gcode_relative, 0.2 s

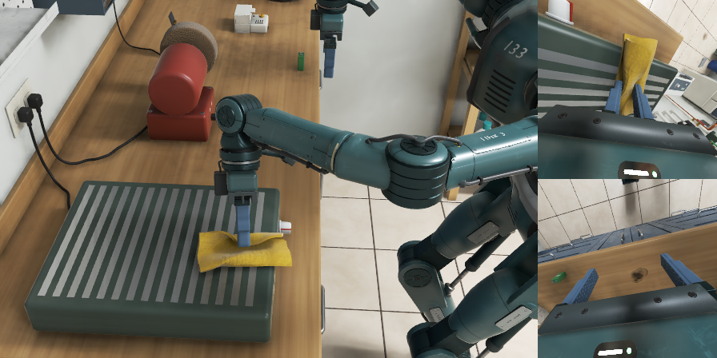R 429 -217 171, 0 0 -100, 0 100 0, 110. L 575 304 103, -5 42 -91, -14 90 42, 20. Camera 487 1044 818, 5 -78 -62, -100 -6 0

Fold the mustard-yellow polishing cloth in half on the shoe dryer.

T2 G91 G1 X0.4 Y-5.9 Z15.0 A-0.5 B0.0 C0.5 S54.1
